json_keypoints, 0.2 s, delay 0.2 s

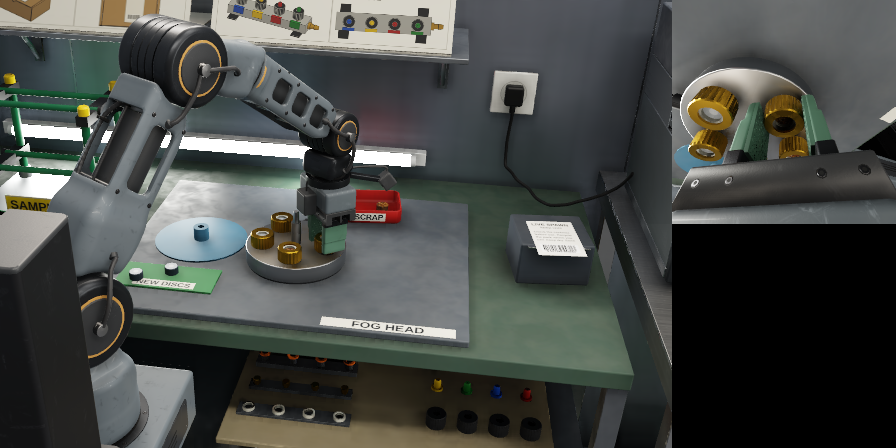R 469 -245 66, 0 0 -100, -82 -58 0, 37. Base. Camera -670 -404 698, 88 11 -47, 14 -99 3
{"arm": {"points": [469.4, -245.1, 185.7, 492.6, -228.9, 65.7, 446.3, -261.8, 65.8]}, "base": [0.0, 0.0, 0.000]}

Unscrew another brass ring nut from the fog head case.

{"arm": {"points": [469.5, -245.0, 185.7, 503.3, -233.1, 65.7, 435.8, -257.5, 65.7]}, "base": [-0.1, 0.0, 0.000]}
